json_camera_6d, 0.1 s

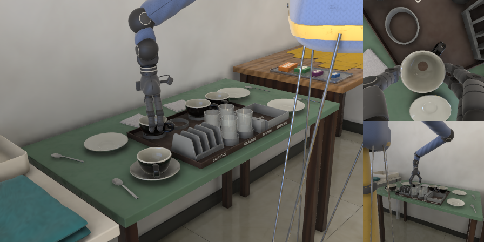R -103 -1 1523, 5 93 37, 24 35 -91, 94, tips 0 -61 176, 15 55 178, -15 54 178. Base. Camera 618, -5 -93 -37
{"arm": {"position": [-0.103, -0.001, 1.523], "rotation": [0.970, -0.136, 0.201, 0.236, 0.349, -0.907], "gripper": 0.094, "thumb": [0.000, -0.061, 0.176], "index": [0.015, 0.055, 0.178], "middle": [-0.015, 0.054, 0.178]}, "base": [0.000, 0.000, 0.000]}

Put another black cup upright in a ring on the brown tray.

{"arm": {"position": [-0.104, -0.008, 1.520], "rotation": [0.970, -0.136, 0.201, 0.236, 0.348, -0.907], "gripper": 0.097, "thumb": [0.000, -0.064, 0.176], "index": [0.015, 0.057, 0.178], "middle": [-0.015, 0.057, 0.178]}, "base": [0.000, 0.000, 0.000]}
